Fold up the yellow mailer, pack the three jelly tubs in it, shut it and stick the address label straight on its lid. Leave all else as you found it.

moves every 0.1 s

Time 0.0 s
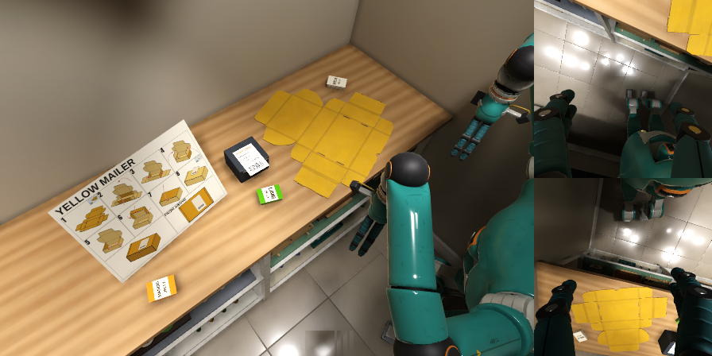C558 R638670391499600500443499418126t500425646i512574647m488574647e690639438 L565682331500600500557500582126t500575645i512426647m488426647e564644259

hold
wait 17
R498502502500501500500t500501500i500499500m500499500 L501501501500498500500t500499500i500501500m500501500
R489509514500505500500t500509500i500491500m500491500 L509507508501489501500t500491500i500509500m500509500
R480517528500510500500t500512500i500488500m500488500 L517513516502479501500t500488500i500512500m500512500
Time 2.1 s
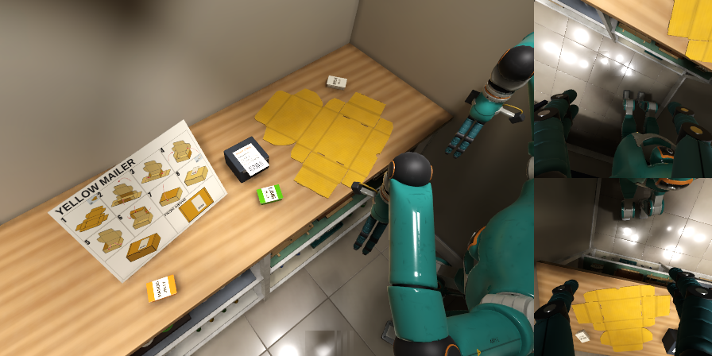C558 R634672395499600500439500421121t500430646i512568647m488568647e690640439 L567684333499600501548500588121t500570646i512432647m488432647e564644260

R476522535500513500500t500511500i500489500m500489500 L520516520503475502500t500489500i500511500m500511500e497500513
R475523535500513500500t500505502i500497501m500497501 L521516521503474502500t500492500i500511500m500511500e496501515
R474522534500513500500t500498500i500499500m500499500 L521516520503474502500t500493500i500511500m500511500e496501517
R474522534501513500500t500499499i500499499m500499499 L520516519504473501500t500494500i500511500m500511500e497501519
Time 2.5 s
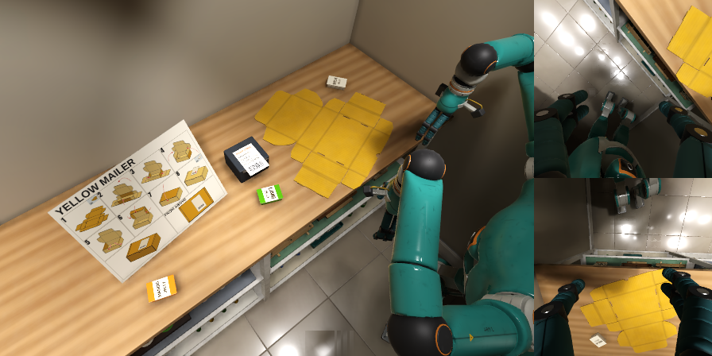C558 R623682410500600499424500435109t500436647i512562648m488562648e688646442 L576691342495600504511497599096t500559646i512446647m488446647e563644267

R475522534501512500500t500501498 L520516520504473501500t500494500i500511500m500511500e498500520
R475522534501512500500t500506500i500497500m500497500 L520516520504474501500t500494500i500511497m500511497e497502523
R475522534500513501500t500520502i500486502m500486502 L521516520504474501500t500493500i500511493m500511493
R475522534500513501500t500501500i500501500m500501500 L521516520505474501500t500492500i500512487m500512487
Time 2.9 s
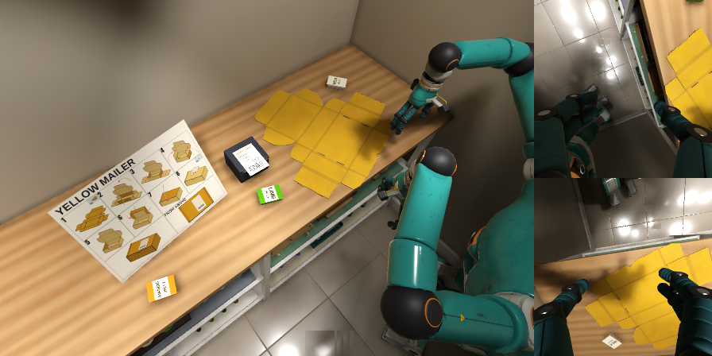C558 R614690423500600499414500448097t500443647i512557647m488557647e683651444 L584697350491599507477491597077t500552646i512458644m488458644e562644276

R475522534501513500500t500496499i500503499m500503499e486509501 L521516519505474500500t500491497i500510486m500510486
R474522534501513500500e483507499 L521515519505474500500t500491493i500504493m500504493
R474522534501512500500e482508499 L520516519505474500500t500491491i500502496m500502496e503500528
R475522534501512501500e480510499 L520516520506474500500t500491489e503503530
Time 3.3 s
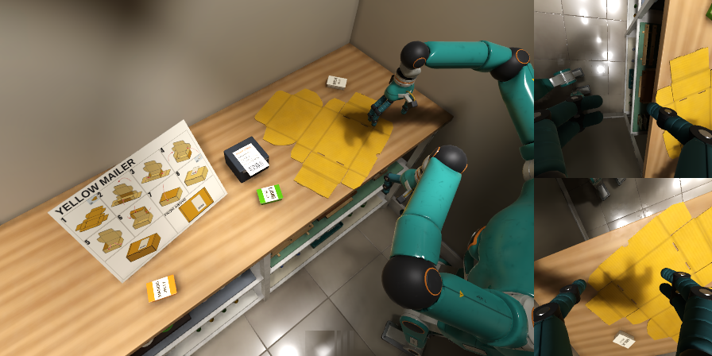C558 R601701440501600500405501468104t500439646i512560646m488560646e676655444 L594704359486599510439484577054t500539639i512467632m488467632e564642287

R475522534500513501500e479512498 L520516520506473500500t500496494
R475522534500513500500e475512495 L519515518505475500500t500497495
R475522534501513500500 L512509512503485500500t500498496
R474522534501512500500 L504503504t500497498i500501499m500501499
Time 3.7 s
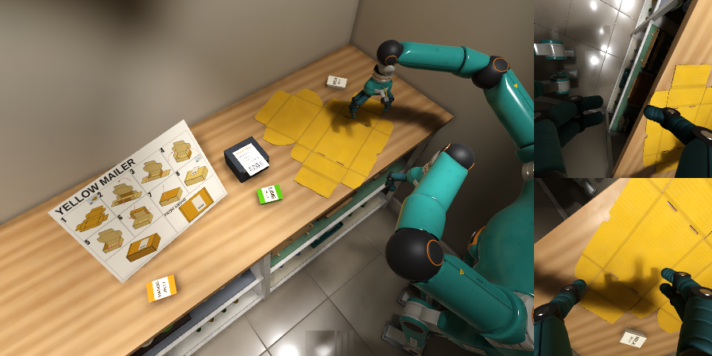C558 R590711455500600500401500487104t500439646i512560646m488560646e664660442 L600709366483598511420479556049t500534631i512468631m488468631e567641299

R476521532501512500500 L500500500501499499500t500495501i500505498m500505498
R477520530501511501500 Lt500499499i500500499m500500499
R484513521501508501500 L500499500500500500500i500499500m500499500
R493505509
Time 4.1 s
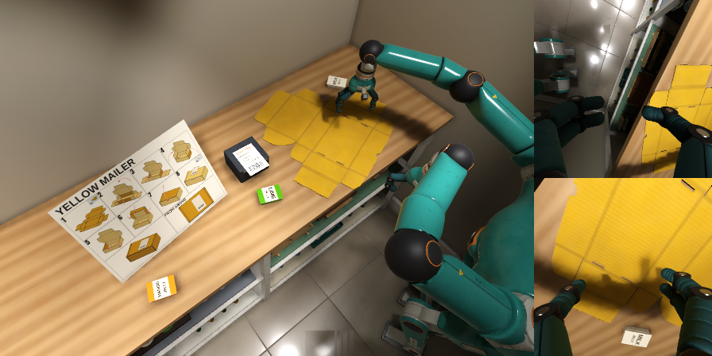C558 R582718466500600500400500501104t500439646i512560646m488560646e650668436 L600709366483598512420479556046t500532630i512469630m488469630e567641298

hold
hold
hold
R500500500
B502500499
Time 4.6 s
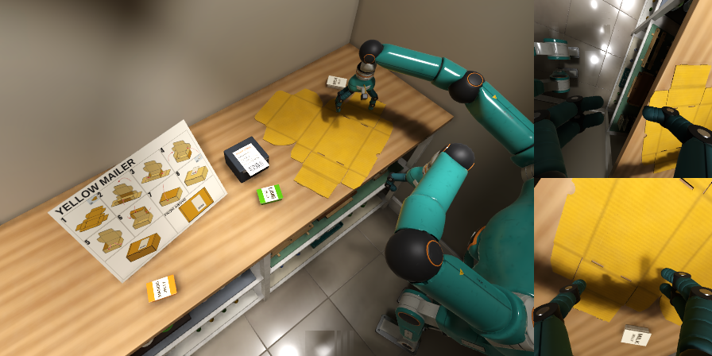C558 R582717466500600500400500500104t500439646i512560646m488560646e650668436 L600709366483598512420479556047t500533630i512469630m488469630e567641299

B509501495
B521502487
B534503479
L497502502 B546503472
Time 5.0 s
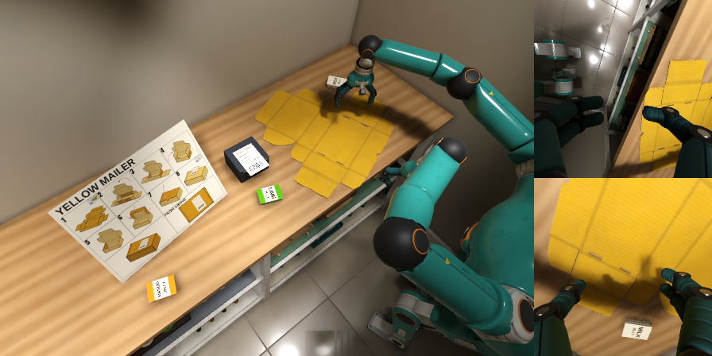C558 R581717473500600501400500504104t500439646i512560646m488560646e647668441 L595709372483598513422479558047t500533630i512469630m488469630e560641307

B555504467
B560504463
B563504462
B562504462
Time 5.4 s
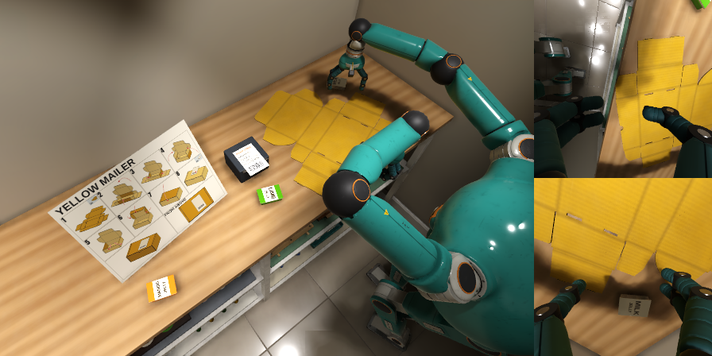C558 R577717497500600500401500515104t500439646i512560646m488560646e640668458 L581709395485598514428479567047t500533630i512469630m488469630e539641334

B559504464
B552503468
B543503474
B531502481
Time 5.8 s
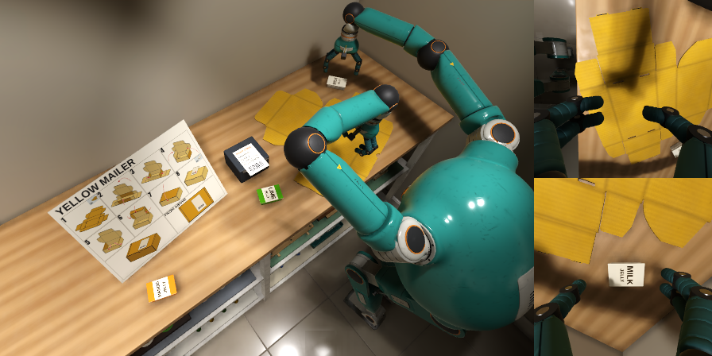C558 R576718519500600500403500524104t500439646i512560646m488560646e635668474 L569710418486598515435480573047t500533630i512469630m488469630e522641360

B519501488
hold
hold
hold
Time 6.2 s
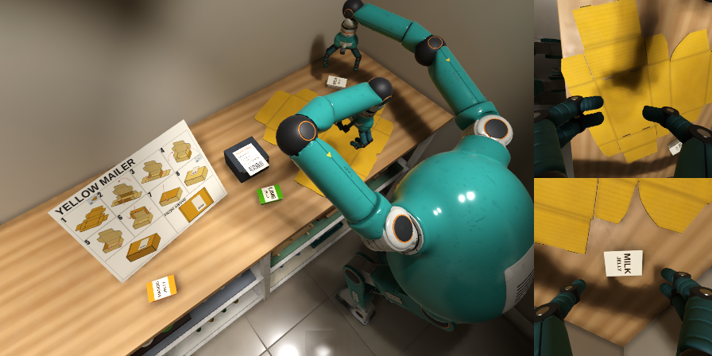C558 R576717524500600500403500526104t500439646i512560646m488560646e634668477 L568709423487598516437479575047t500533630i512469630m488469630e519641366

hold
hold
hold
hold
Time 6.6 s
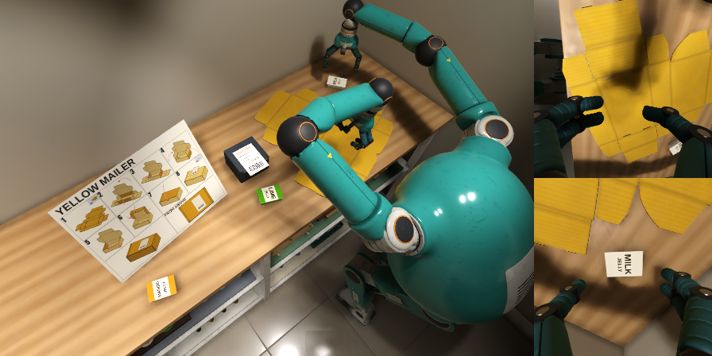C558 R576718524500600500403500526104t500439646i512560646m488560646e634668477 L568709422487598516437479575047t500533630i512469630m488469630e519641366

R499516499t500503500i500498500m500498500
R497532499t500505500
R498537500500501500500t500508501i500495501m500495501
R498531500t500501500i500498500m500498500
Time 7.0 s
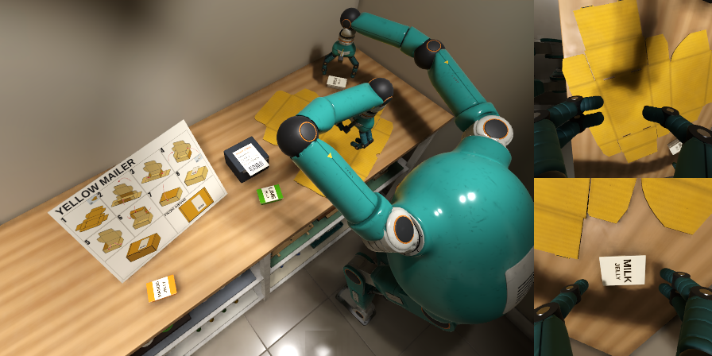C558 R575728524500600500404500527097t500444646i512558646m488558646e635673479 L568709423487598516437479575047t500533630i512469630m488469630e519641366

R499524499t500503501i500496501m500496501
R500519499t500500499i500495500m500495500
R500515500t500502500
R500512500i500496500m500496500
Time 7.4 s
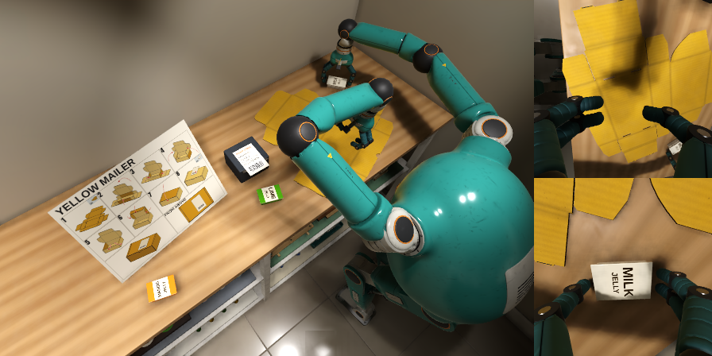C558 R575737523500600500404500527090t500446646i512553647m488553647e636677480 L568709422487598516437479575047t500533630i512469630m488469630e519641366

R500506500t500503500i500497500m500497500
R500502500
Rt500499500i500499500m500499500
Rt500503500i500496500m500496500
Ri500496500m500496500
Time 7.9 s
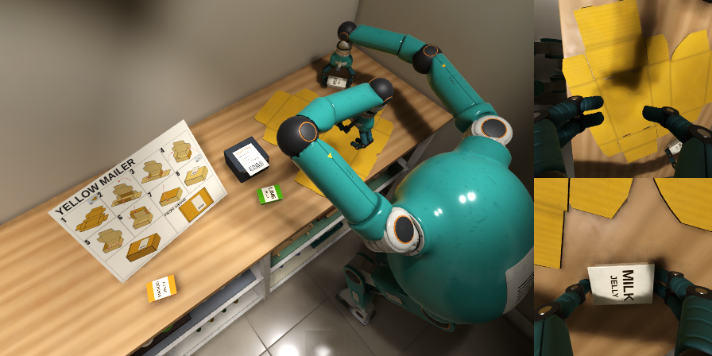C558 R575738523500600500404500527084t500448646i512549647m488549647e636678480 L568709422487598516437479575047t500533630i512469630m488469630e519641366

Rt500505500i500496500m500496500
Rt500504500i500495499m500495499
Ri500495498m500495498
Rt500503500i500495496m500495496
Rt500499500i500499500m500498499
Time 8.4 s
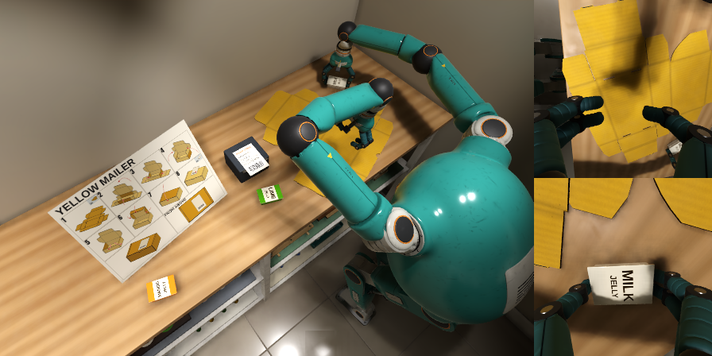C558 R575739523500600500404500527075t500452646i512543645m488543645e636678480 L568709422487598516437479575047t500533630i512469630m488469630e519641366

Rt500503500i500498501m500498501
Rt500507500i500495502m500496502
Rt500510499i500493500m500493501
Rt500508500i500493500
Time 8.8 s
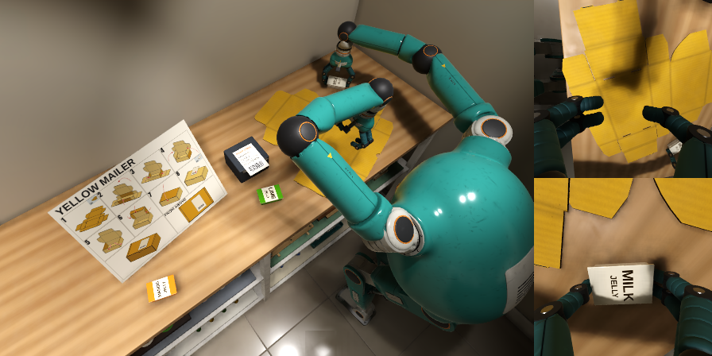C558 R575739523500600500404500527073t500453646i512543646m488543646e636678480 L568709422487598516437479575047t500533630i512469630m488469630e519641366

Rt500509500i500492498m500492498
Ri500492497m500492497
hold
hold
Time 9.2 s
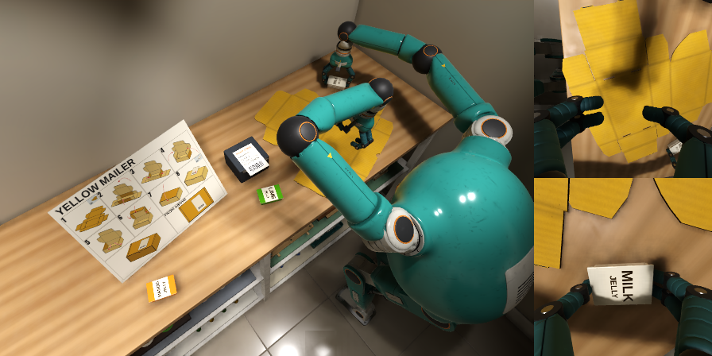C558 R575739523500600500404500527072t500453646i512542644m488541644e636678480 L568709422487598516437479575047t500533630i512469630m488469630e519641366

R500488500
R500476501e498486497
R502471502
R506475503
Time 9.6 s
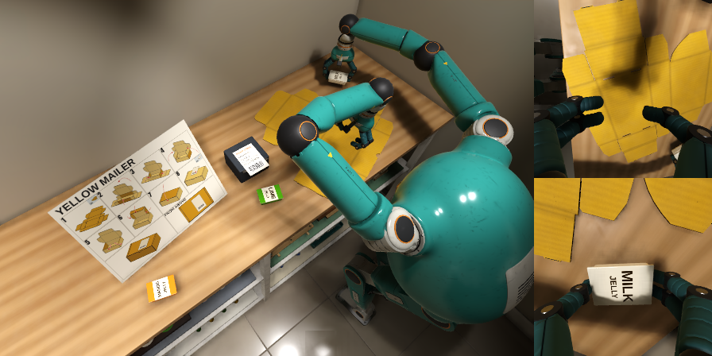C558 R576730524500600500404500527072t500453646i512542644m488541644e636674479 L568709422487598516437479575047t500533630i512469630m488469630e519641366

R513481508
R518486510
R513493507
R504497502
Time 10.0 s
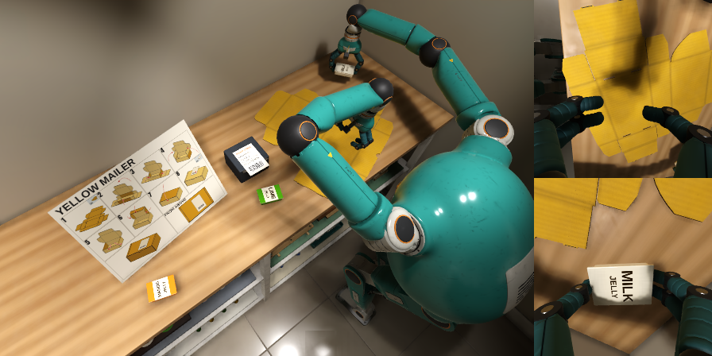C558 R581725527500600500404500527072t500453646i512542644m488541644e640671480 L568709422487598516437479575047t500533630i512469630m488469630e519641366

R500499500
hold
hold
B499503496
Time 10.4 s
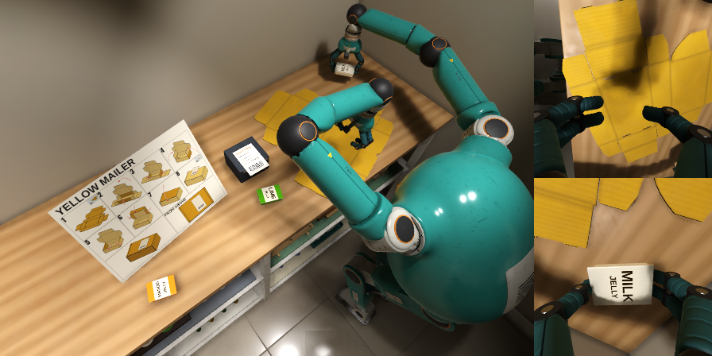C558 R581724527500600500404500527072t500453646i512542644m488541644e640671480 L568709422487598516437479575047t500533630i512469630m488469630e519641366

B499508488
B498514479
B498519471
B498524464
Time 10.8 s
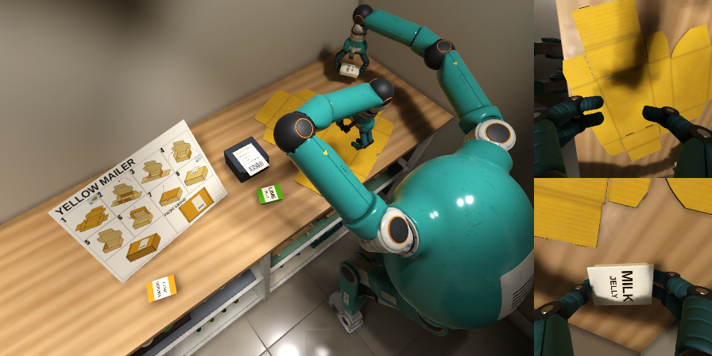C558 R587724526500600500405500531072t500453646i512542644m488541644e643671475 L569709422487598516440479577047t500533630i512469630m488469630e517641369

Rt500509499i500494500m500494500 B498528458
B497531453
B497534449
B497536446
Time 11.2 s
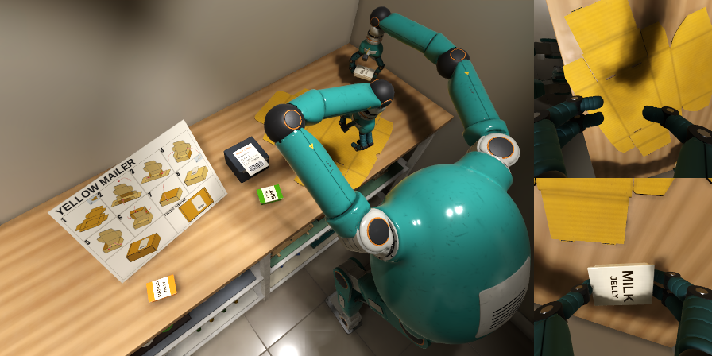C558 R603724522500600500411500545071t500454645i512542644m488542644e651671464 L570709422490598518452479585047t500533630i512469630m488469630e511641376

B497537445
B497536445
B498535447
B498533450
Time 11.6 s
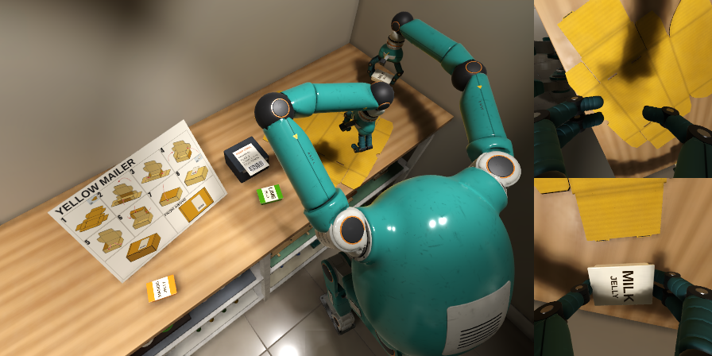C558 R621724514500600500419500559071t500454645i512542644m488542644e659671449 L571709421493598519467479592047t500533630i512469630m488469630e506641385

B497530454
B497526460
B498522466
B499517474
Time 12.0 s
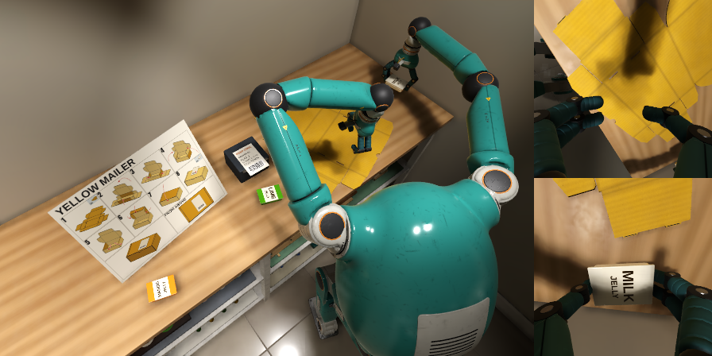C558 R633724506500600500427500569071t500454645i512542644m488542644e663671437 L572709420495598520479479595047t500533630i512469630m488469630e503641393

B499512482
B499507490
hold
hold
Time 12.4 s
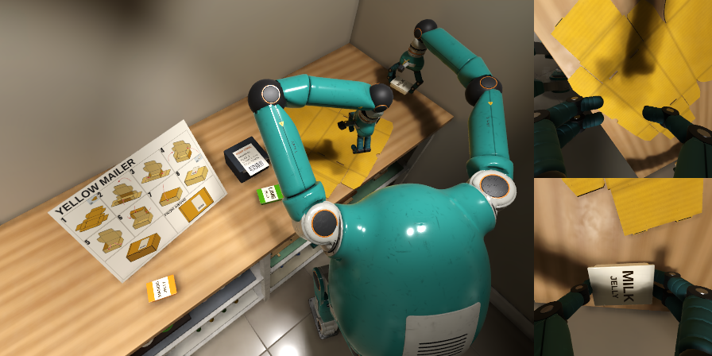C558 R636724504500600500430500571071t500454645i512542644m488542644e663671434 L573709420496598520482479596047t500533630i512469630m488469630e502641395

hold
hold
hold
R502513500
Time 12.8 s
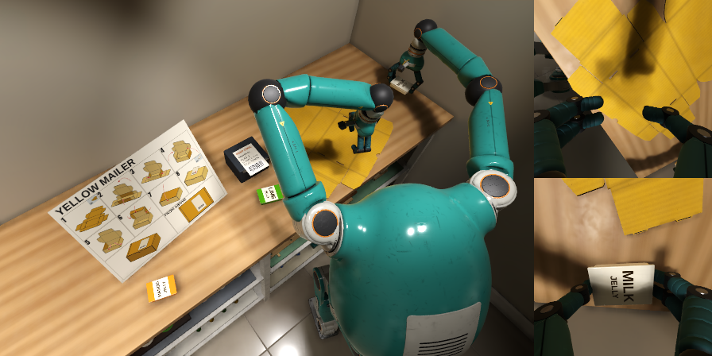C558 R636724504500600500430500571071t500454645i512542644m488542644e663671434 L573709420496598520482479596047t500533630i512469630m488469630e502641395

R503526500
R504529499
R502522500
R501517500
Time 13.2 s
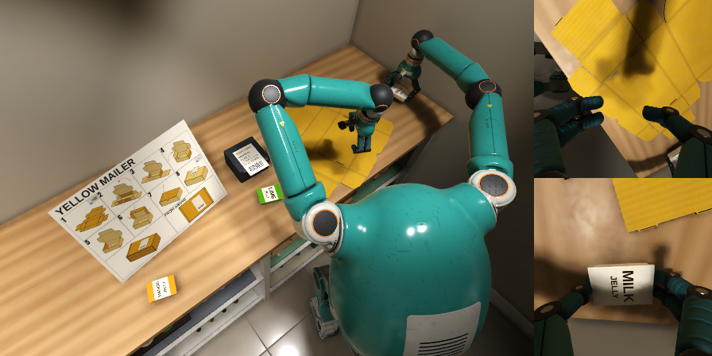C558 R638735504500600500430500571071t500454645i512542644m488542644e666676434 L573709420496598520482479596047t500533630i512469630m488469630e502641395

R500513499t500506500i500494500m500494500
R500507500t500502500i500498500m500498500
R500502500t500499500i500501501m500501501
Rt500498500i500502502m500502502
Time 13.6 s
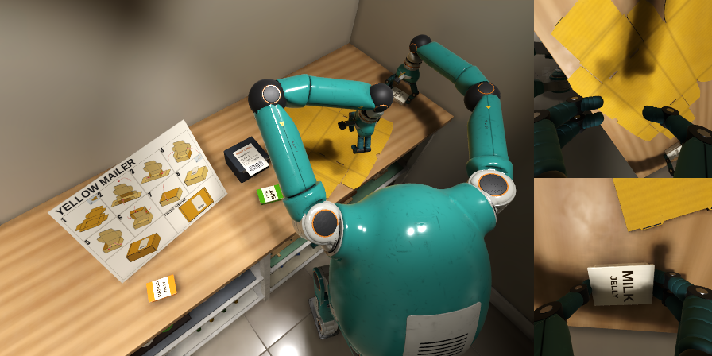C558 R638739504500600500430500571074t500453645i512543645m488543645e666678434 L573709420496598520482479596047t500533630i512469630m488469630e502641395

Rt500497500i500503502m500503502
Rt500496500i500504501m500504501
Rt500489500i500511501m500511501
Rt500492500
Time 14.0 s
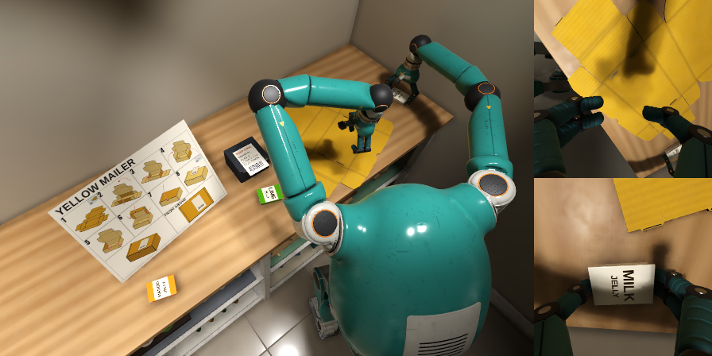C558 R638739504500600500430500571084t500448645i512549647m488549647e666678434 L573709420496598520482479596047t500533630i512469630m488469630e502641395

hold
hold
hold
hold
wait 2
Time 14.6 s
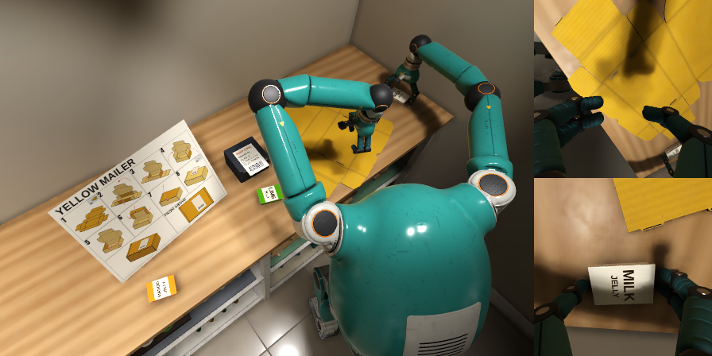C558 R638739504500600500430500571097t500443645i512556647m488556647e666678434 L573709420496598520482479596047t500533630i512469630m488469630e502641395

R498484499500499500500 L501511499
R494470497500496500500t500506500i500497499m500497499 L501522498
R484473491500487500500t500512500i500489499m500489499e500483496 L501526497
R473486484500479500500i500489500m500489500e501486497 L501526498
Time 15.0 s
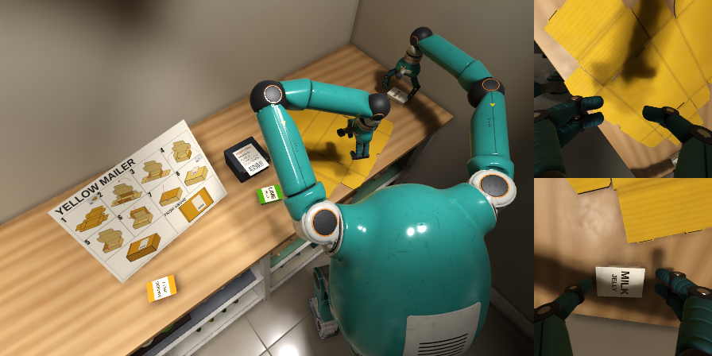C558 R633729501500600501421500561083t500450645i512550646m488550646e666673434 L573718419496598520482479596047t500533630i512469630m488469630e503644398

R466494479500474500500i500496501m500495501 L501526498
R463498477499471500500t500496500i500497500m500497500 L501526497
R462500476499470500500t500497500i500498500m500498500 L500526497
R461499476499470501500t500500501 L501524498500501500500
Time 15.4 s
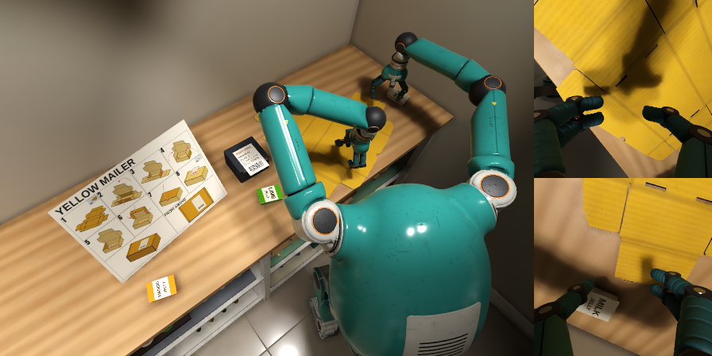C558 R617728491501600500403500523078t500450645i512545647m488545647e665671433 L574729418496598520482479596047t500533630i512469630m488469630e504649401

R461499476500470501500t500502500i500498500m500498500 L501514499
R461499476500470500500t500515499i500489499m500489499e487497502
R461499476499470500500t500503500i500499500m500499500e483495502 L500500500
R461499476499470501500t500507500i500495500m500495500
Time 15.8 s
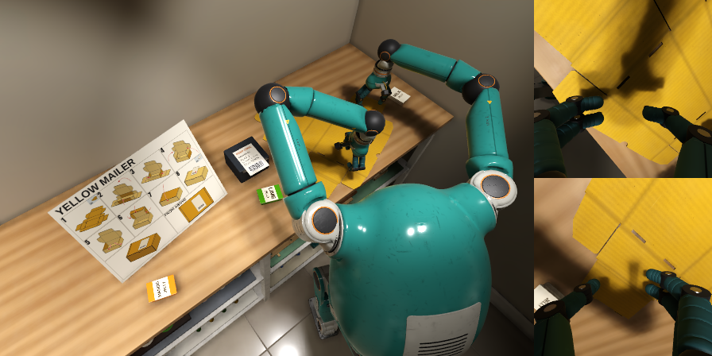C558 R600728480500600500402500478065t500458646i512540646m488540646e660670434 L574732418496598520483479596047t500533630i512469630m488469630e505650403

R461500476499470501500t500495500i500505500m500505500
R461500477500470500500i500504500m500504500
R462499476500470500500t500496500
R462499476500470501500e476497501
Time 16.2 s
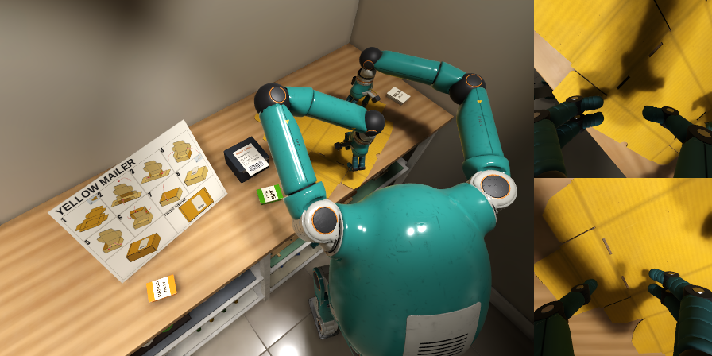C558 R583728470500600500422500437072t500455646i512544647m488543646e651670435 L574732418496598520483479596047t500533630i512469630m488469630e505650403

R462499476500470501500
R464499478500472500500
R478500487499483500500
R492500496
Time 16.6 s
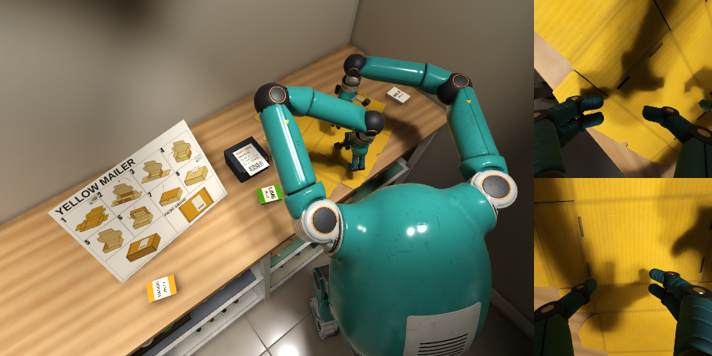C558 R571727462500600500446500416072t500455646i512544647m488544646e641670435 L574732418496598520483479596047t500533630i512469630m488469630e505650403

hold
R501500500500500500500
R500500500
R500502500
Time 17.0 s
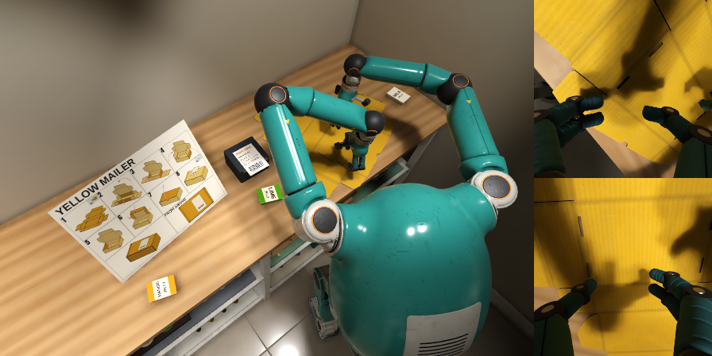C558 R571728462500600500447500416072t500455646i512544647m488544646e641670435 L574732418496598520483479596047t500533630i512469630m488469630e505650403

R500512500
R500522500
R500524499
R500520499
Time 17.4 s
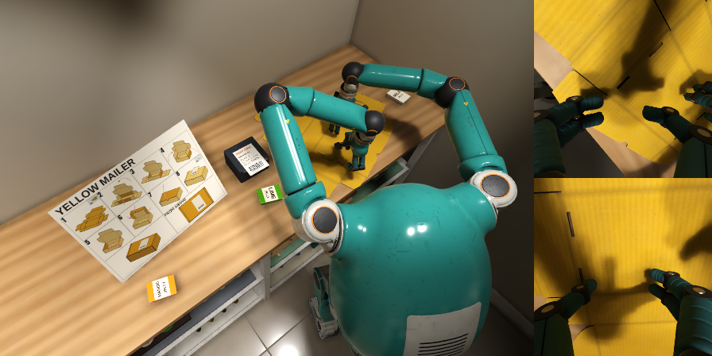C558 R571736462500600500446500416072t500455646i512544647m488544646e641674436 L574732418496598520483479596047t500533630i512469630m488469630e505650403

R500516500
R500513500500501500500
R502508501500503500500
R504507502500506500500e504499500
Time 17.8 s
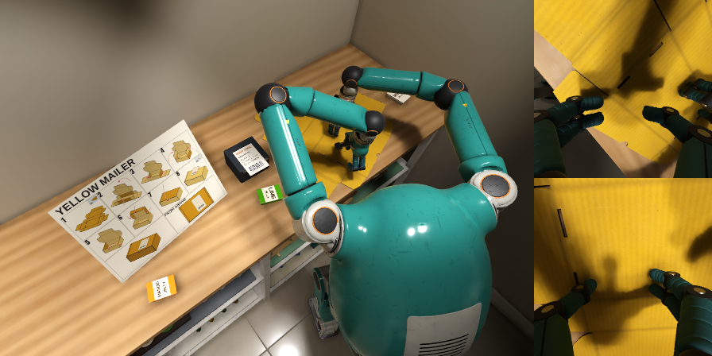C558 R571739462499600500444500417073t500455645i512544646m488544646e642676436 L574731418496598521483479596047t500533630i512469630m488469630e505650403

R507507503500511499500
R509507503500515499500
R511507504500517499500m500498501
R512507504500517499500i500498501m500497501
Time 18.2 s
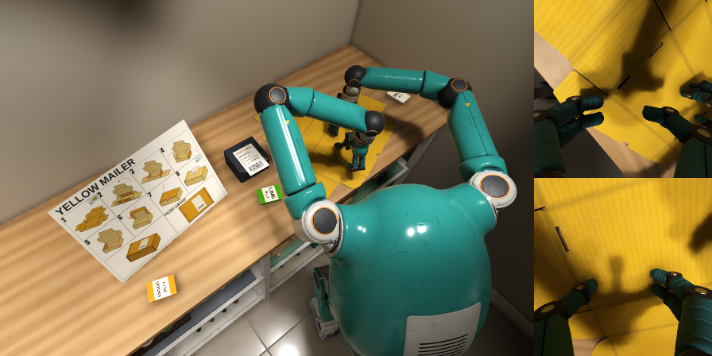C558 R574739463499600500429500430075t500456645i512547646m488548646e644675436 L574732418496598521483479596047t500533630i512469630m488469630e505651403

R512507503500518499500i500497501m500496501
R512507503500518499500t500500501m500497500
R512508503499518499500t500506500i500493500m500494500
R512508502499517498500t500512499i500488500m500490500e506499500
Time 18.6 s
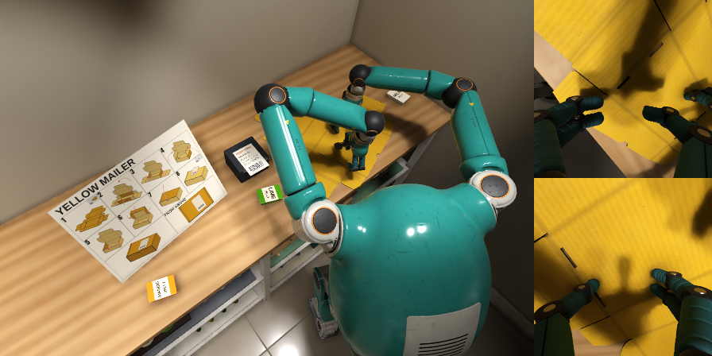C558 R578739464499600500414499449069t500460645i512546647m488546646e648675436 L574732418496598520483479596047t500533630i512469630m488469630e505651403

R512508500499517498500t500514498i500485499m500488499e508498499
R513508500500518499500t500508499i500489500m500490500e509499500
R512507501500517499500t500499500i500494500m500494500
R511507500500516498500t500493501i500498500m500499500
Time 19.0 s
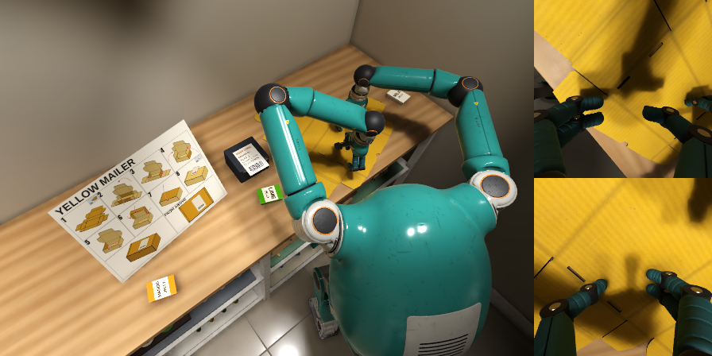C558 R581739463498600500405498469053t500470644i512540646m488540646e651673436 L574732418496598521483479596047t500533630i512469630m488469630e505650403

R510507500500513498500t500491501i500500501m500501500
R508507500500509498500t500491502i500501501m500502501
R506507501499505498500t500491502i500501501
Rt500492501m500502500
